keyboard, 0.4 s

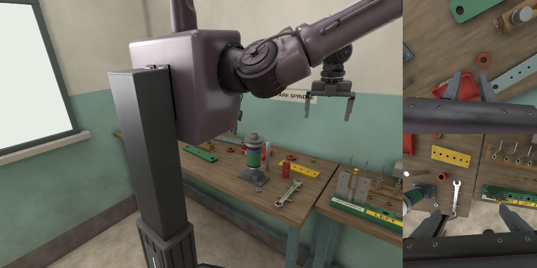R 421 243 693, 0 100 0, 87 0 -50, 110. L 144 418 1048, -1 100 1, -19 -1 98, 33. Base. Camera 561, -3 37 93, 100 8 0

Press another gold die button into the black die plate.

R> d1 s1 L> d39 r3 s49 q4
